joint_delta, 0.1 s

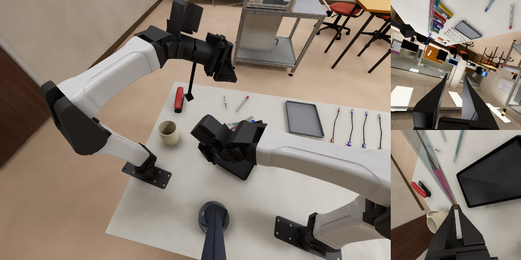R joints 80 7 102 45 115 -76, 239 61 150, 49 32 -81, -36 -77 -52, 10. L joints 20 -18 100 33 51 -6, 346 83 318, 44 -83 -34, 84 52 -18, 36. Camera -93 27 635, 54 22 -81, 37 -93 0

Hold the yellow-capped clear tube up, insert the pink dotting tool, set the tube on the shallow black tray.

R474500515471453545490
